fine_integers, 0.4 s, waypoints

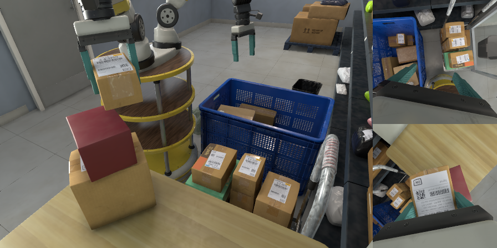R 480 -645 1106, 17 -12 -98, -57 -82 0, 87. L 553 107 946, 16 -6 -98, -34 -94 0, 110. Camera 894 -1003 1343, -43 70 -57, 86 50 -4
47970,-64496,110646,29224,-9142,2992,8680,55317,10680,94598,30483,-5390,2707,11000

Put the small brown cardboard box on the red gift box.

45420,-69920,109281,29736,-7703,3022,8306,55314,10683,94597,30476,-5387,2708,11000
